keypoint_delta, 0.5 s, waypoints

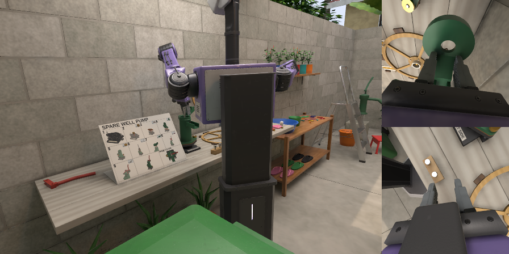R 188 323 1364, -46 87 -19, -38 0 93, 36. L -43 263 1553, 19 97 17, -66 0 75, 34. Base. Camera 1282, -1 23 97, 100 5 0

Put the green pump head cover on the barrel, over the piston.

R500500499500499501500499501 L507375419511499490491499514 B500500500
